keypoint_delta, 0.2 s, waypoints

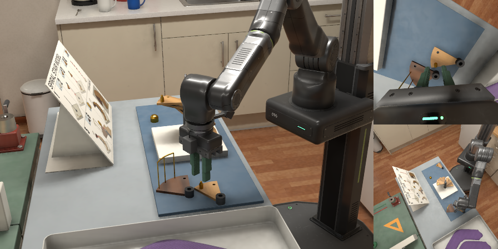R 15 651 1049, 0 100 0, 64 0 -77, 30. Base. Camera 1572, -1 44 90, 100 3 0

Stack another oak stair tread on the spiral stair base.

R500501500499499500499499500 B500500500
